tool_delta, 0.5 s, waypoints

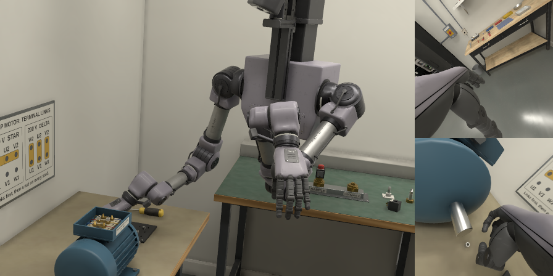R -288 829 1681, -12 99 -6, -88 -13 -46, 11, tips 15 28 108, 22 65 109, 5 44 74, -11 40 66, -27 37 59. L 209 461 1170, 0 100 0, -5 0 100, 96, tips 15 12 123, 26 -105 124, 5 -106 125, -16 -106 122, -40 -102 103. Base. Camera 883, 2 26 97, 100 -7 0

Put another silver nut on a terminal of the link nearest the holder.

R499496533515500502499t500500500i500500500m500500499r500500499l500500500 L500500500500500500500 B500500500
